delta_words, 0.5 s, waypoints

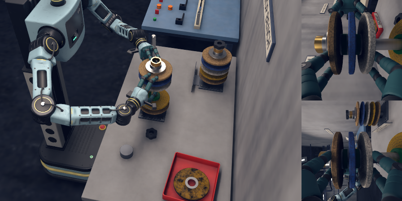R 28 1043 1081, 52 5 86, -3 100 -4, 69, tips 19 -41 130, 19 44 131, -19 43 131, -19 -42 131. L 38 1043 1212, 39 6 -92, -2 100 5, 69, tips 18 42 131, 19 -43 131, -19 -43 131, -19 42 131. Base. Camera 1291, 2 73 69, 100 -2 0

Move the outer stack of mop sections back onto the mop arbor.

R left 1 down 52 near 1 tipaway 0 close 15t500532492i500451484m500450484r500547485 L left 1 down 51 away 2 tipaway 0 close 15t500468493i500549484m500549484r500452484 B500500500
